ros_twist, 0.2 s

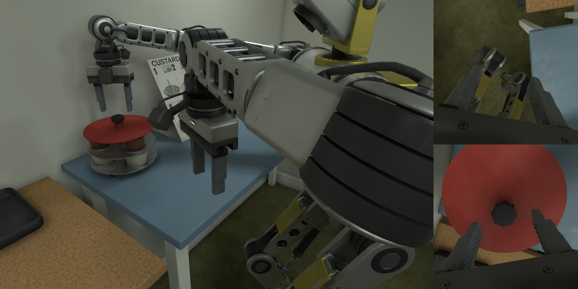R 584 -171 179, 0 1 -100, -100 3 0, 64. L 322 196 182, 0 0 -100, 48 -88 0, 60. Base. Camera 317 615 463, -2 -89 -46, -100 3 0

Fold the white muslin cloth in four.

right_twist: {linear: {x: -0.032, y: -0.005, z: 0.100}, angular: {x: -0.04, y: 0.00, z: 0.51}}
right_gripper: {position: 0.064}
left_twist: {linear: {x: 0.000, y: 0.000, z: 0.000}, angular: {x: 0.00, y: 0.00, z: 0.00}}
left_gripper: {position: 0.060}
cmd_vel: {linear: {x: 0.000, y: 0.000}, angular: {z: 0.00}}
